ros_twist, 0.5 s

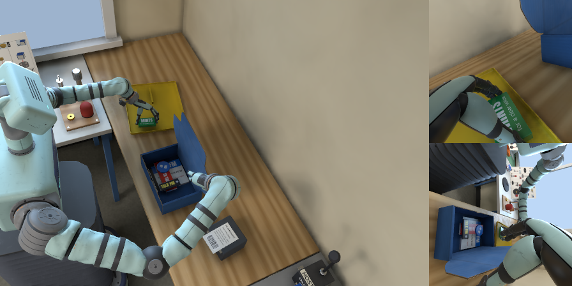R 543 -117 274, 34 32 -88, -70 72 0, 81, tips 13 -10 103, 18 89 104, 3 90 105. L 444 388 34, -1 -47 -88, -99 11 -5, 77, tips 13 8 104, 18 -81 105, 4 -82 105. Base. Camera 258 -706 1376, 27 54 -80, 95 -30 12

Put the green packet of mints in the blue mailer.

right_twist: {linear: {x: 0.000, y: 0.000, z: 0.000}, angular: {x: 0.00, y: 0.00, z: 0.00}}
right_gripper: {position: 0.081}
right_thumb: {thumb_x: 0.000, thumb_y: 0.000, thumb_z: 0.000}
right_index: {index_x: 0.000, index_y: 0.000, index_z: 0.000}
right_middle: {middle_x: 0.000, middle_y: 0.000, middle_z: 0.000}
left_twist: {linear: {x: 0.003, y: -0.111, z: 0.130}, angular: {x: 0.00, y: -0.01, z: 0.10}}
left_gripper: {position: 0.062}
left_thumb: {thumb_x: 0.000, thumb_y: 0.000, thumb_z: 0.000}
left_index: {index_x: 0.000, index_y: 0.000, index_z: 0.000}
left_middle: {middle_x: 0.000, middle_y: 0.000, middle_z: 0.000}
cmd_vel: {linear: {x: 0.000, y: 0.000}, angular: {z: 0.000}}
